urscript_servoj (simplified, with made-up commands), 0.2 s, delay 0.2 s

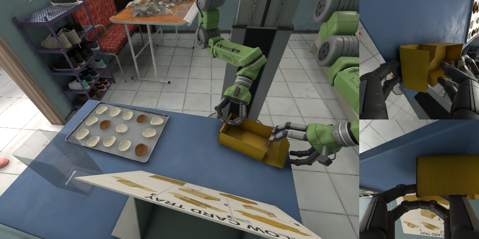R joints -41 -25 14 113 113 89 124, 438 -100 51, 71 -22 -67, 30 95 1, 2, tips 18 -9 129, 18 9 130, -18 5 129, -18 -6 129. L joints 5 5 42 48 164 139 -159, 499 91 55, -20 -59 -78, -25 -74 62, 83, tips 19 50 147, 18 -50 147, -18 -50 147, -18 50 147. Torso joints 713. Base. Camera 901 -126 555, -65 -21 -73, -26 96 -5
right: servoj([-0.7086, -0.4420, 0.2385, 1.9661, 1.9689, 1.5544, 2.1628])
right: rq_move(251)
right: set_thumb([0.018, -0.009, 0.129])
right: set_index([0.018, 0.009, 0.130])
right: set_middle([-0.018, 0.005, 0.129])
right: set_ring([-0.018, -0.006, 0.129])
left: servoj([0.0865, 0.0891, 0.7264, 0.8416, 2.8597, 2.4189, -2.7706])
left: rq_move(87)
left: set_thumb([0.019, 0.050, 0.147])
left: set_index([0.018, -0.050, 0.147])
left: set_middle([-0.018, -0.050, 0.147])
left: set_ring([-0.018, 0.050, 0.147])
set_torso([0.713])
set_base([0.000, 0.000, 0.0000])

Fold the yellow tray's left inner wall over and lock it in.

right: servoj([-0.7085, -0.4609, 0.2666, 1.9316, 1.9684, 1.5412, 2.1802])
right: rq_move(255)
right: set_thumb([0.019, -0.002, 0.125])
right: set_index([0.018, -0.004, 0.122])
right: set_middle([-0.018, -0.007, 0.122])
right: set_ring([-0.018, 0.006, 0.122])
left: servoj([0.0768, 0.1153, 0.6353, 0.9201, 2.8565, 2.4263, -2.7584])
left: rq_move(86)
left: set_thumb([0.019, 0.051, 0.147])
left: set_index([0.018, -0.050, 0.146])
left: set_middle([-0.018, -0.050, 0.146])
set_torso([0.711])
set_base([0.000, 0.000, -0.0001])
